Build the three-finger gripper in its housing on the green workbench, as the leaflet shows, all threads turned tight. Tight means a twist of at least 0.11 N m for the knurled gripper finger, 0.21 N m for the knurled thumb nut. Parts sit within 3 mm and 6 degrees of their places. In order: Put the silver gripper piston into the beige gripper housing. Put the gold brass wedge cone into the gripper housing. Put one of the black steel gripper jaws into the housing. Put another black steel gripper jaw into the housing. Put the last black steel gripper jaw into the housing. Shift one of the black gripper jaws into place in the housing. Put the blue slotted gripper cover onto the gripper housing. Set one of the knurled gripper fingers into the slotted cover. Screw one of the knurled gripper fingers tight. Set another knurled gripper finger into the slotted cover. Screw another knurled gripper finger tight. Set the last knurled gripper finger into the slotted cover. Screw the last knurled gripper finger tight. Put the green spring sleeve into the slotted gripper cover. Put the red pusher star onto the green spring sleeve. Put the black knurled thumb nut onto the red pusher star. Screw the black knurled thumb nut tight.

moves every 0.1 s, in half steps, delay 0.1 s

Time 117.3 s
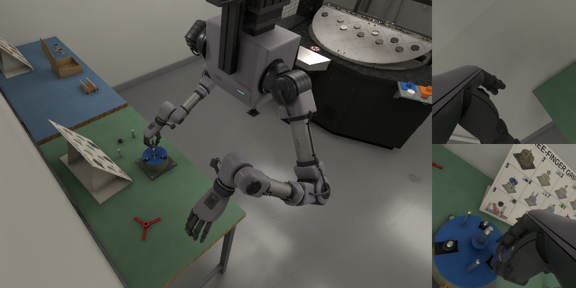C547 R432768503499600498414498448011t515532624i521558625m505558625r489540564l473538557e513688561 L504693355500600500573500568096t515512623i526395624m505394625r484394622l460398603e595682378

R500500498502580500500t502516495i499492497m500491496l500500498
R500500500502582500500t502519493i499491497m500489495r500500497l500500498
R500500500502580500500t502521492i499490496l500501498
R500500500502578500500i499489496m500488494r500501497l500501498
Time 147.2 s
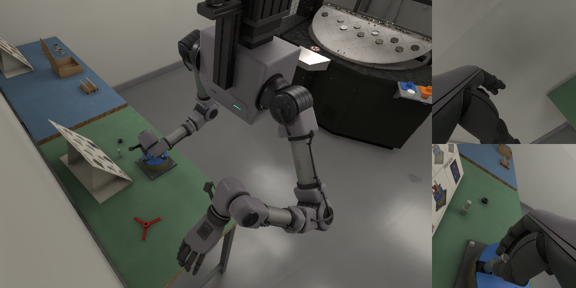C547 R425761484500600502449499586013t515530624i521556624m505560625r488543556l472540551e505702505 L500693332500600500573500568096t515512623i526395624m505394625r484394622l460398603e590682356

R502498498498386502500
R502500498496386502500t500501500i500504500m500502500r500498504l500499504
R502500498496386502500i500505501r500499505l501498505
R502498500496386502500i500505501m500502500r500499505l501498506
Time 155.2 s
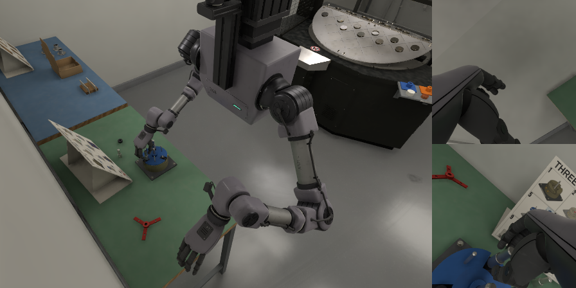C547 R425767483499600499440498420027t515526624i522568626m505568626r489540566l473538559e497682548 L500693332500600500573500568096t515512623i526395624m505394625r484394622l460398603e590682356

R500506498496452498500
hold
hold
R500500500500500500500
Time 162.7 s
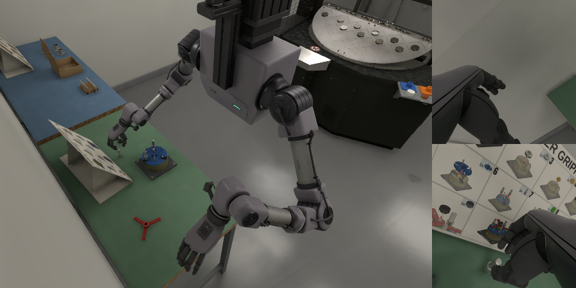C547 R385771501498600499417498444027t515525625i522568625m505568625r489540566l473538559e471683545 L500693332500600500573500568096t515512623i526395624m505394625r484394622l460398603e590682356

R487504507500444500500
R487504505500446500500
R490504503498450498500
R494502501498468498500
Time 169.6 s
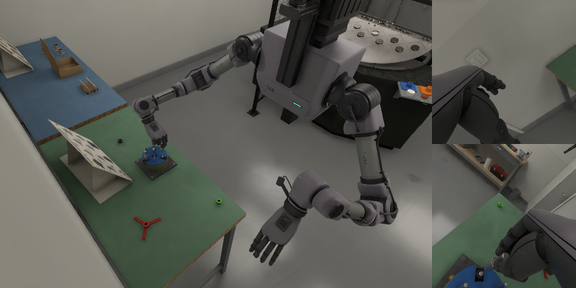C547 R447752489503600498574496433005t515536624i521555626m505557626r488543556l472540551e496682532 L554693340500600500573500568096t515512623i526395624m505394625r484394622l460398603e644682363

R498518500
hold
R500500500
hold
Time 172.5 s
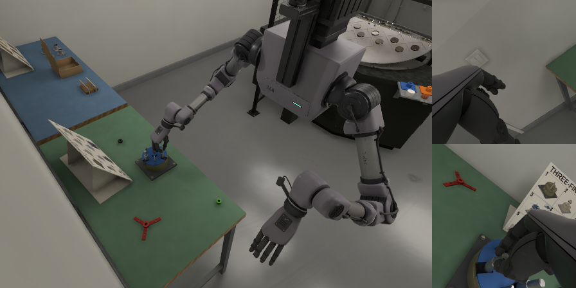C547 R446761488501600499421500438005t515535624i521554625m505557625r488543556l472540551e525685550 L554693340500600500573500568096t515512623i526395624m505394625r484394622l460398603e644682363

R500502498502606502500
R500504500502612502500
R498504500502612500500
R500502500502612500500
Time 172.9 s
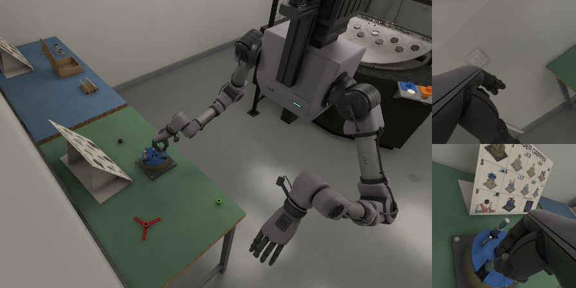C547 R445761488499600499401499512005t515535624i521554625m505557625r488543556l472540551e536696534 L554693340500600500573500568096t515512623i526395624m505394625r484394622l460398603e644682363

R500502502504610500500
R500504502504612500500
R500504500502612498500
R502502502502612498500
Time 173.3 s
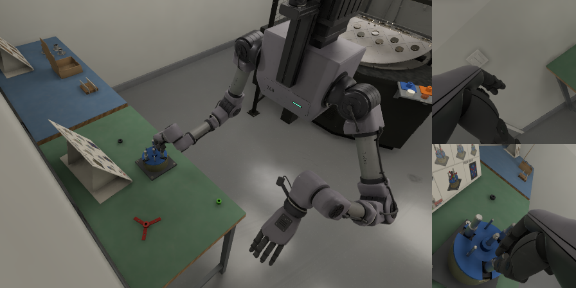C547 R445761488499600500441499581005t515535624i521554625m505557625r488543556l472540551e532703512 L554693340500600500573500568096t515512623i526395624m505394625r484394622l460398603e644682363

R502502502502612498500
R502504500502612498500
R502502500502590496500
R504502500502546496500
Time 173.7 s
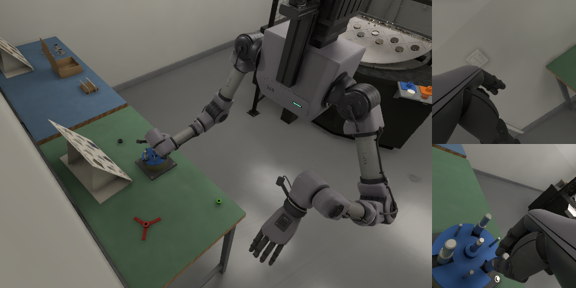C547 R445761488500600501517499598005t515535624i521554625m505557625r488543556l472540551e516700497 L553693340500600500573500568096t515512623i526395624m505394625r484394622l460398603e644682363

R504502500
hold
hold
Rt501508498i500497499m500496498
R502502500500498500500t500501500i500499500m500499500
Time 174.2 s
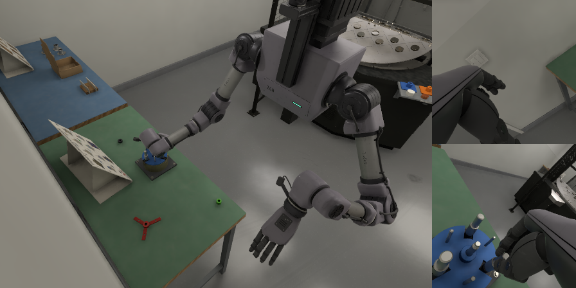C547 R445761488501600502529498596005t515535624i521554625m505557625r488543556l472540551e511698495 L553693340500600500573500568096t515512623i526395624m505394625r484394622l460398603e644682363

R502502500500492500500t500499500i500501500m500501500
R502504498500480500500
R502504498500446500500t500499500i500501500m500501500
R502502498500410500500i500501500m500501500
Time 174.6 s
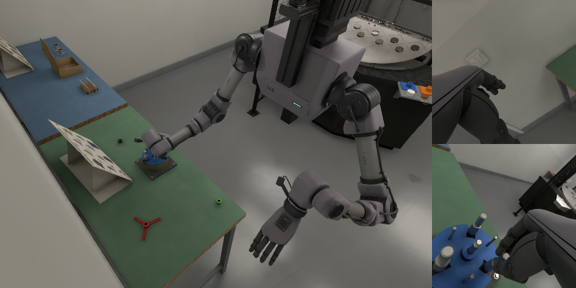C547 R445761488501600502517498598009t515533624i521556626m505558625r488543556l472540551e512699495 L553693340500600500573500568096t515512623i526395624m505394625r484394622l460398603e644682363

R504502500500394500500t500496500i500504500m500505500
R502500500500388500500t500495500i501509500r500498504l500499504
R500500500500390502500t500497500i501509499r500497506l501498505
R500500498500392502500i500504500r500498507l501498506
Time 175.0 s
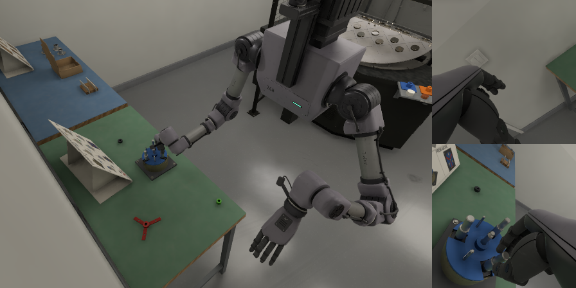C547 R445761488500600502444498583018t515529625i522562626m505563625r488541558l472539553e528703506 L554693340500600500573500568096t515512623i526395624m505394625r484394622l460398603e644682363

R500498500498390502500t500501500r500499506l500499504
R500498500498390502500i500498500r500500504l500500503
R502498500498388502500t500501500l500500502
R502498498496390502500
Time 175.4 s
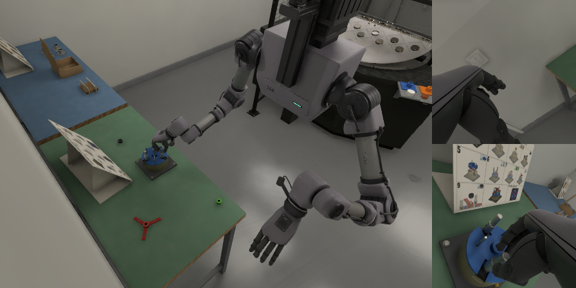C547 R445762488499600502401499516019t515530625i522564625m505563625r489540565l473538559e537700526 L554693340500600500574500568096t515512623i526395624m505394625r484394622l460398603e644682363

R502496500496394502500
R502496500496400500500
R500496500496406500500
R500498502498412500500
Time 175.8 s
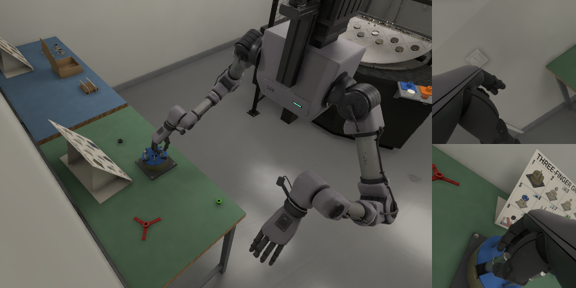C547 R446761487499600499418499442018t515530625i522564625m505563625r489540566l473538559e531689545 L554693340500600500573500568096t515512623i526395624m505394625r484394622l460398603e644682363

R500500502498414500500
R500498500498414498500
R500496500498414498500
R500496500498406498500
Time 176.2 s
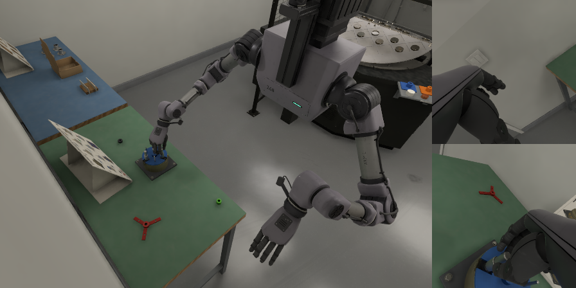C547 R446762488499600499469499405018t515530625i522564625m505563625r489540566l473538559e516680552 L554693340500600500573500568096t515512623i526395624m505394625r484394622l460398603e644682363

R500494500498396498500
R498494498496390498500
R500496498498390498500
R500496500500390498500
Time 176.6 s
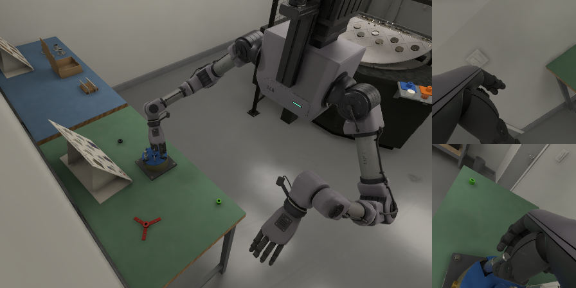C547 R446761488501600497543497410018t515530625i522563625m505563625r489540566l473538559e502681540 L553693340500600500573500568096t515512623i526395624m505394625r484394622l460398603e644682363

R500496500500390498500
R500496498500422498500
R500496498502466498500
hold
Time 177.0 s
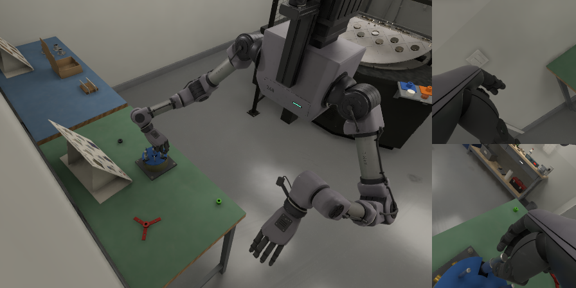C547 R446761488502600497589497454019t515530625i522563625m505563625r489540566l473538559e494686518 L554693340500600500573500568096t515512623i526395624m505394625r484394622l460398603e644682363

R500500500
hold
hold
Rt500503500i500498500m500497500
Rt500506500i500496500m500495500
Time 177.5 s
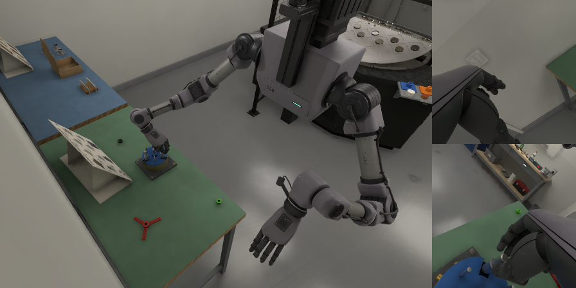C547 R446761488503600498589497455018t515530625i522563625m505563625r489540566l473538559e493686517 L554693340500600500573500568096t515512623i526395624m505394625r484394622l460398603e644682363

Rt500501500i500496500m500495500
Ri500495500m500495500
Ri500495500m500495500
Ri500495500m500495500
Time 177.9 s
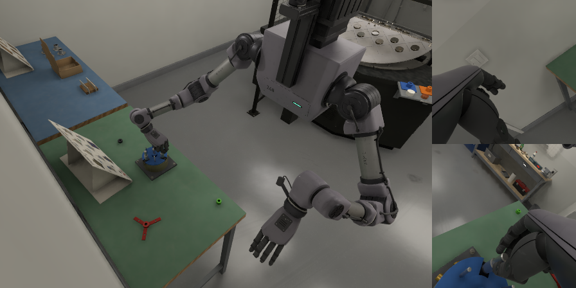C547 R446761488503600499589497455012t515531625i521558625m505557626r489540566l473538559e493686517 L554693340500600500573500568096t515512623i526395624m505394625r484394622l460398603e644682363

Ri500495500m500494500
Ri500495500
Rt501507498i500499499m500498498
Rt501513496i500498498m500498497r500500498l500500498
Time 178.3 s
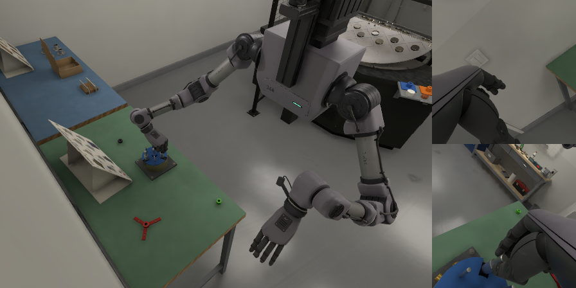C547 R447761488503600498589497455008t515529625i521553626m505552626r489540566l473538559e494686517 L554693340500600500573500568096t515512623i526395624m505394625r484394622l460398603e644682363

Rt501516496i500497498m500496497r500500497
Rt501512497i500495498r500500497l500500497
R500498500500514500500t501507498i500496498m500496498r500500497
R500500500500556500500i500495498r500500497l500500498
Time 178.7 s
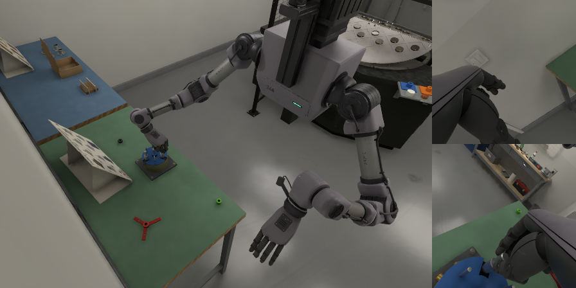C547 R446761488503600498589497454006t515533624i521555625m505554625r489540563l473538557e493686517 L554693340500600500573500568096t515512623i526395624m505394625r484394622l460398603e644682363

R500500500502592500500t501508498m500495498r500500497l500500498
R502500500500608500500t501510498m500495498r500501497l500500498
R500500498498612500500t501511497r500501497l500501498
R500500500498612500500t502512497i500495498m500494497l500501498
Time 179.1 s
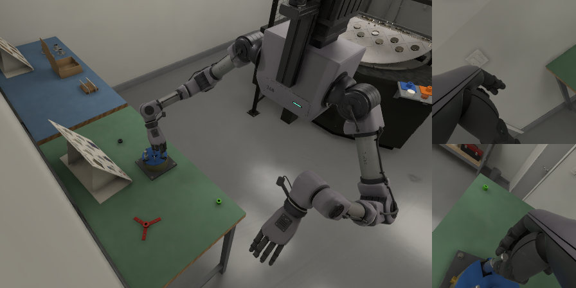C547 R446761488501600499542498409006t514533624i521555625m505554625r488541559l473538554e500683535 L554693340500600500574500568096t515512623i526395624m505394625r484394622l460398603e644682363

R500500500498608500500t502511497r500501498l500501498
R502500500498600502500l500501498
R500500498500592502500i500494498r500501499
R500500496500584502500
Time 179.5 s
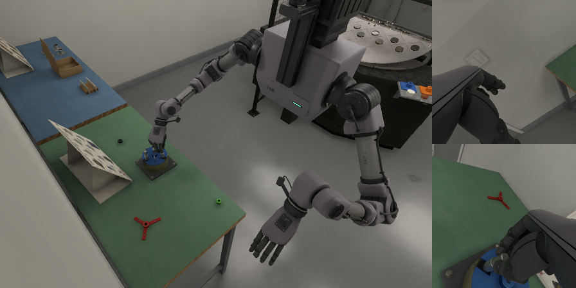C547 R446761488501600499467499406006t515533624i521555625m505554625r488542556l472539552e512678551 L554693340500600500573500568096t515512623i526395624m505394625r484394622l460398603e644682363

R500500496498586502500
R500500498500588504500
R500500498502594502500
R498500498502600502500
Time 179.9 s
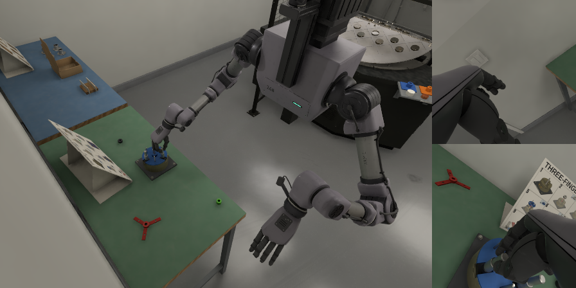C547 R446761488500600499417499445006t515533624i521555625m505554625r488542556l472539551e527687549 L554693340500600500573500568096t515512623i526395624m505394625r484394622l460398603e644682363

R498500500502608502500
R498500500502612502500
R498500500502612502500
R498500500504610500500
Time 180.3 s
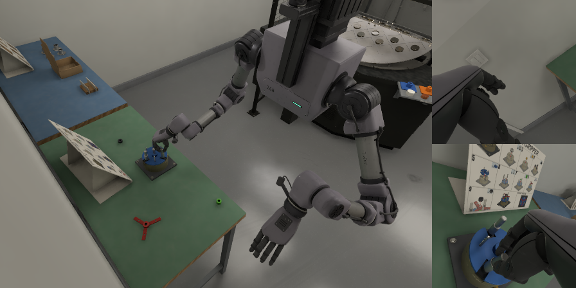C547 R446761488499600499402499522006t515533624i521555625m505554625r488542556l472539551e537698532 L554693340500600500573500568096t515512623i526395624m505394625r484394622l460398603e644682363

R498500500504612500500
R498500500504614500500
R500500500504612498500
R500500502502612498500
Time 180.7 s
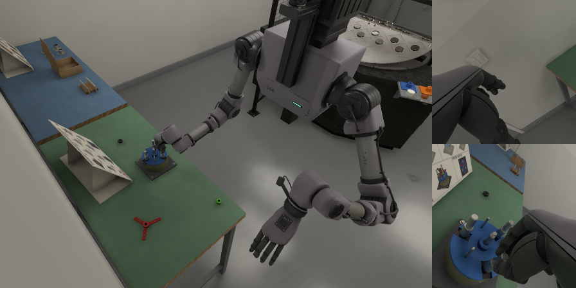C547 R445761488499600501450499586006t514533624i521554625m505554625r488542556l472539551e531703510 L554693340500600500573500568096t515512623i526395624m505394625r484394622l460398603e644682363

R500500500502612498500
R500500502502606498500
R500498500502570498500
R500498500502528496500
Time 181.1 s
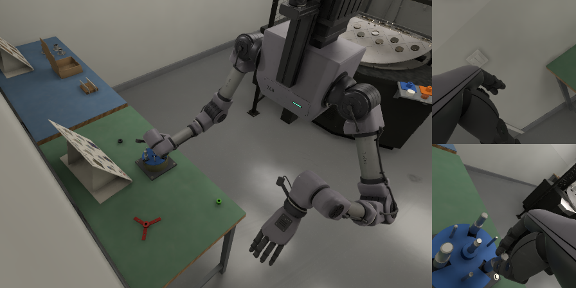C547 R445761489500600502524498597006t514533624i521555625m505554625r488542556l472539551e514699496 L553693340500600500573500568096t515512623i526395624m505394625r484394622l460398603e644682363

hold
hold
Rt502509498i500496499m500495498r500501500l500501500
R500500500500498500500t501503499i500498499m500498499
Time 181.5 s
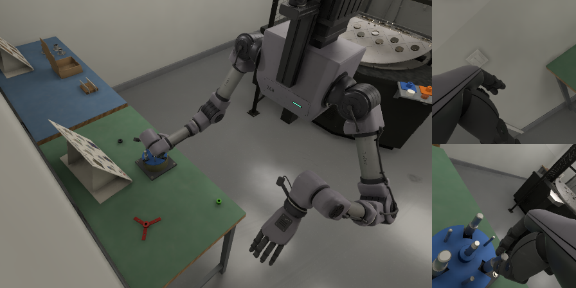C547 R446761488502600502529497596006t515533624i521555625m505554625r488542556l472539551e511698494 L554693340500600500573500568096t515512623i526395624m505394625r484394622l460398603e644682363

R500500500500492500500t500499500i500500499m500500499r500499500l500499500
R500500500500480500500i500501500m500501500r500499500l500499500
R500500500500446502500m500501500
R500500498498410502500t500499500i500501500m500501500
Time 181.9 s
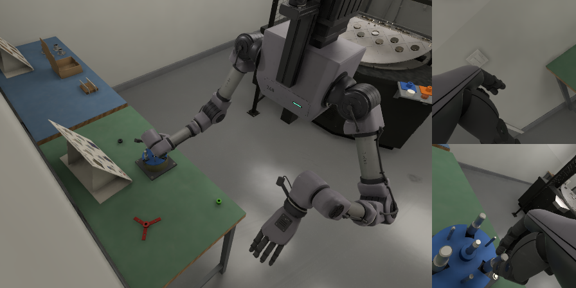C547 R445761489501600502517497598009t515531625i521556625m505555625r488542556l472539551e512699495 L553693340500600500573500568096t515512623i526395624m505394625r484394622l460398603e644682363

R502502498500394500500t500497500i500502500m500503500
R500500498500390500500t500495500i501506500m500507500r500499502l500500502
R500500498500388502500t500497500i501506500m500507500r500499505l500499505
R500500498498390502500t500501500m500505500r500499507
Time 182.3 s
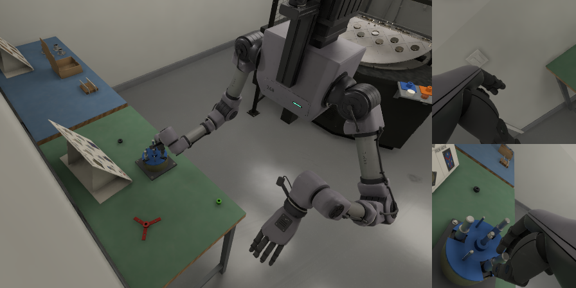C547 R445761488500600502444498583017t515528625i522560625m505560625r488541557l473539552e528703506 L554693340500600500573500568096t515512623i526395624m505394625r484394622l460398603e644682363

R502500498498390502500l500499505
R500498498498392502500t500503500r500499505
R502500500496392502500l500499503
R502500500496392500500
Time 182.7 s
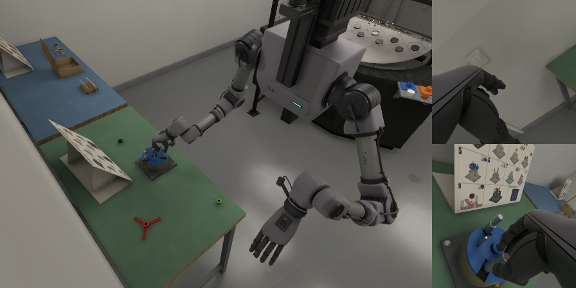C547 R445761488499600502401498516019t515530625i522563625m505564625r489540565l473538558e537700526 L554693340500600500573500568096t515512623i526395624m505394625r484394622l460398603e644682363

R502498500496394500500l500500501
R500498500496398502500
R502498500496404502500
R502498502498412500500
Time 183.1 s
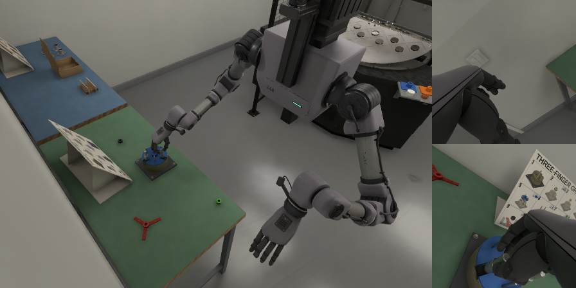C547 R446761487498600499419498442018t515530625i522563625m505564625r489540566l473538560e531690545 L554693340500600500573500568096t515512623i526395624m505394625r484394622l460398603e644682363

R500498502498416498500
R498498502498414498500
R500498500498414498500
R500496500498406498500
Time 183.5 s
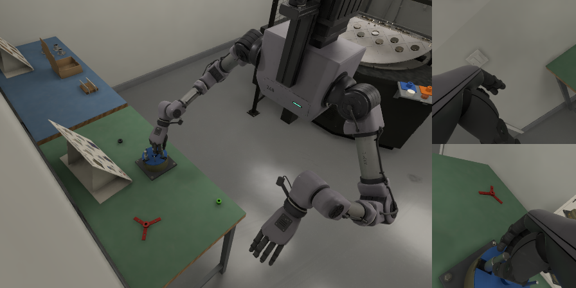C547 R446762488499600499469499405018t515530625i522563625m505564625r489540566l473538560e516680552 L554693340500600500573500568096t515512623i526395624m505394625r484394622l460398603e644682363

R500496500498396498500
R500496498498392498500
R500498498498390496500
R500498500498388496500
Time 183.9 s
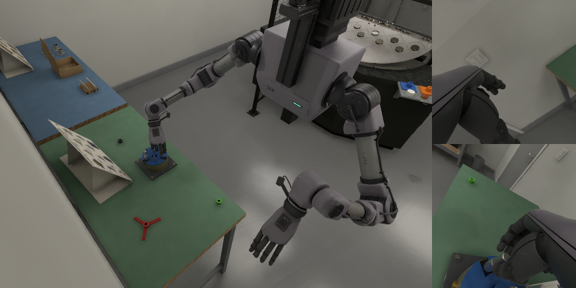C547 R446762488500600498543498410018t515530625i522563625m505564625r489540566l473538560e503681541 L554693340500600500573500568096t515512623i526395624m505394625r484394622l460398603e644682363

R500498500500390498500
R502496498500422498500
R500496498502466496500
R500498502
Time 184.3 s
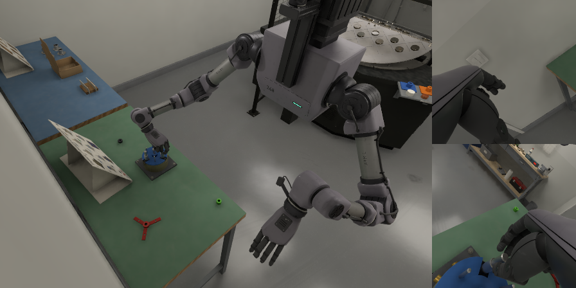C547 R446761488502600497589497454018t515530625i522563625m505564625r489540566l473538560e494686519 L554693340500600500573500568096t515512623i526395624m505394625r484394622l460398603e644682363

hold
hold
hold
Rt500501500i500498500m500497500
Ri500496500m500495500
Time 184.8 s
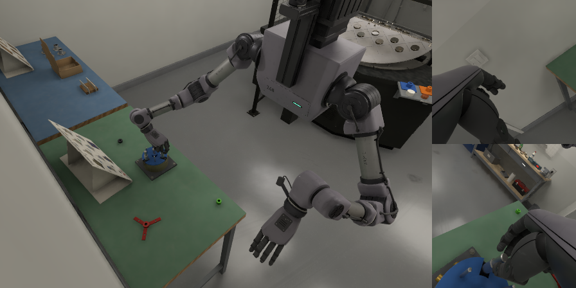C547 R446761488503600499589497455018t515530625i522563625m505563625r489540566l473538560e493686516 L554693340500600500573500568096t515512623i526395624m505394625r484394622l460398603e644682363

Ri500496500m500495500
Ri500496500m500494500
Ri500496500m500494500
Ri500496500m500494499
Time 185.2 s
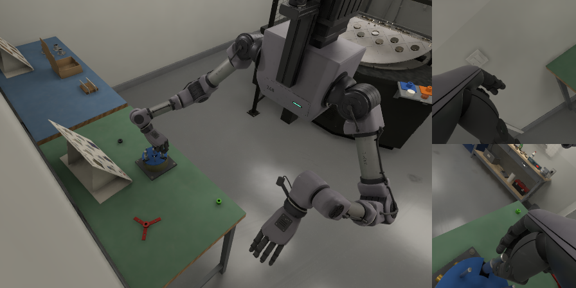C547 R446761488503600499589497455012t515530625i521559625m505557626r489540566l473538560e493686516 L554693340500600500573500568096t515512623i526395624m505394625r484394622l460398603e644682363

Ri500495500m500495499
Ri500495500m500499499
Rt500503499
Rt501508498i500499499m500498499l500500499
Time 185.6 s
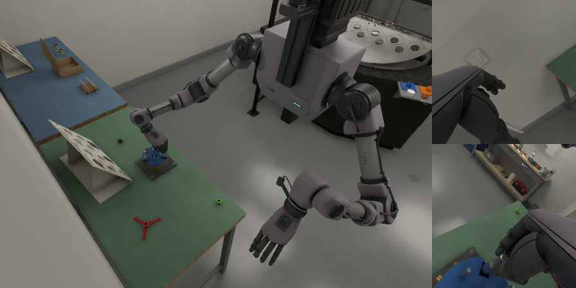C547 R447761488503600499589496455009t515530625i521554626m505553625r489540566l473538560e493686516 L554693340500600500573500568096t515512623i526395624m505394625r484394622l460398603e644682363

Rt501512497i500498498m500495498r500500497l500500497
Rt501511497i500497498
R500500500500512500500t501509498r500500497l500500497
R500502500500554502500i500495499r500500497l500500498
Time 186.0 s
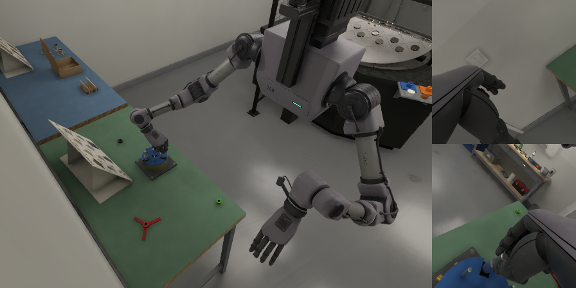C547 R446761488503600499589497454007t515532624i521555625m505553625r489540563l473538557e493686516 L554693340500600500573500568096t515512623i526395624m505394625r484394622l460398603e644682363

R500502500502592502500l500500498
R502500502500610500500t501509497i500495498m500494497r500500497l500500498
R500500498498612500500t501510497i500494497r500501497l500501498
R500502500498612500500t501512497m500493497l500501498
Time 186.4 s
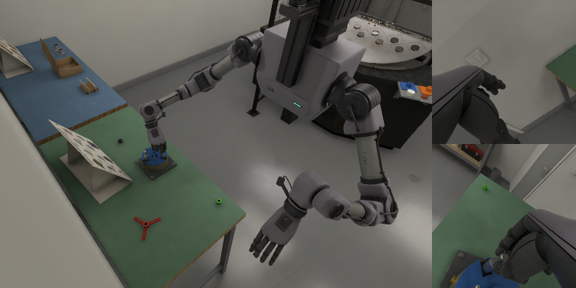C547 R446761488501600499542498409006t514533624i521555625m505553625r489540560l473538554e500683534 L554693340500600500574500568096t515512623i526395624m505394625r484394622l460398603e644682363

R502502500498610500500r500501498l500501498
R502502500498600502500t502512497r500501498l500501498
R502502498498588502500
R500502498500586502500r500501499l500501499
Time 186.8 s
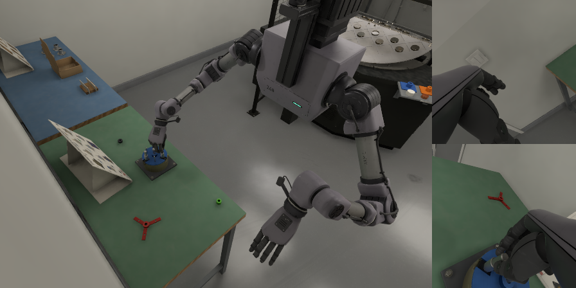C547 R446761488501600498467499406006t514533624i521555625m505553625r488541557l472539552e512679551 L554693340500600500573500568096t515512623i526395624m505394625r484394622l460398603e644682363

R500500498500586502500
R502500496500586502500
R500502498500596502500
R498502498502604502500
